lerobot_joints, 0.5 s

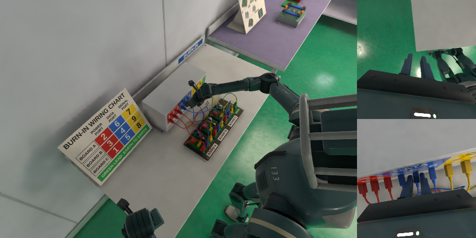R joints 68 46 -82 84 53 -59 50, 613 -282 102, 50 -4 -86, -7 -100 0, 19. L joints 76 81 -58 115 94 -102 12, 381 380 292, 8 -3 -100, -38 -92 0, 22. Torso joints 461. Base. Camera 251 398 1055, 30 -48 -82, -84 -54 1
{"right_j1.pos": 68.4, "right_j2.pos": 46.4, "right_j3.pos": -82.1, "right_j4.pos": 84.2, "right_j5.pos": 52.7, "right_j6.pos": -59.5, "right_j7.pos": 50.2, "right_grip.pos": 17, "left_j1.pos": 75.7, "left_j2.pos": 80.8, "left_j3.pos": -58.1, "left_j4.pos": 115.1, "left_j5.pos": 94.4, "left_j6.pos": -102.3, "left_j7.pos": 11.8, "left_grip.pos": 20, "t1.pos": 461.4, "forward.pos": 0.0, "left.pos": 0.0, "turn_left.pos": 0.0}

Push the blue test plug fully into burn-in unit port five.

{"right_j1.pos": 69.1, "right_j2.pos": 45.3, "right_j3.pos": -81.9, "right_j4.pos": 82.1, "right_j5.pos": 55.0, "right_j6.pos": -60.6, "right_j7.pos": 48.2, "right_grip.pos": 0, "left_j1.pos": 75.7, "left_j2.pos": 80.7, "left_j3.pos": -58.2, "left_j4.pos": 115.0, "left_j5.pos": 94.3, "left_j6.pos": -102.3, "left_j7.pos": 11.8, "left_grip.pos": 20, "t1.pos": 461.4, "forward.pos": 0.1, "left.pos": 0.0, "turn_left.pos": 0.0}
